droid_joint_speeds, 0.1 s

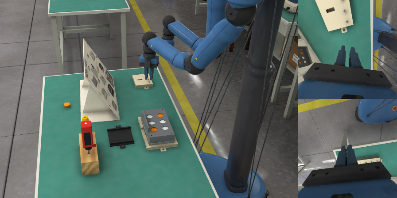R joints 46 -10 119 0 -109 -55, 275 -421 100, -1 0 -100, -16 99 0, 8. L joints -52 27 73 -1 -99 126, 399 -187 102, 0 1 -100, -96 27 0, 16. Torso joints 756. Base. Camera 486 1501 1089, -4 -83 -56, -100 5 1

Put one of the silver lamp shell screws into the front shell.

[-0.01, -0.01, 0.01, 0.00, 0.00, 0.01, 1.00, -0.21, 0.50, -1.02, 0.01, 0.53, 0.00, 0.83, 0.000, 0.000, 0.000, 0.00]
